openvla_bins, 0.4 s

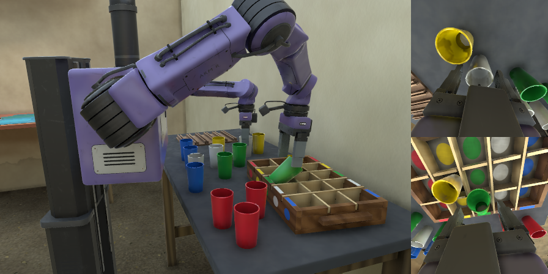R 241 59 833, -6 97 23, 16 24 -96, 80. L 171 13 1235, 2 97 24, -18 24 -95, 74. Base. Camera 384, -3 -97 -24

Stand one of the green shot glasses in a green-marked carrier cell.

133 133 130 123 121 160 185 128 128 128 128 128 128 202 128 128 128
